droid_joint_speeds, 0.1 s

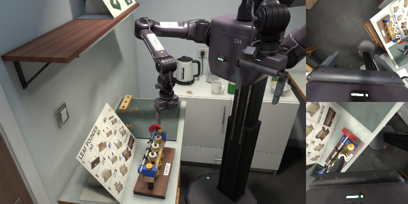R joints 100 36 -114 115 -70 -1 84, 405 -131 240, 1 0 -100, -99 12 -1, 80. L joints -11 146 29 101 -83 55 126, 430 299 576, 0 0 -100, 0 -100 0, 110. Torso joints 946. Base. Camera 1044 599 930, -52 -68 -52, -78 63 -4

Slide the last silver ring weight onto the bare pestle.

[0.00, 0.15, 0.00, 0.31, -0.04, -0.11, 0.15, 0.28, 0.00, 0.00, 0.00, 0.00, 0.00, 0.00, 0.00, 0.00, 0.000, 0.000, 0.000, 0.00]
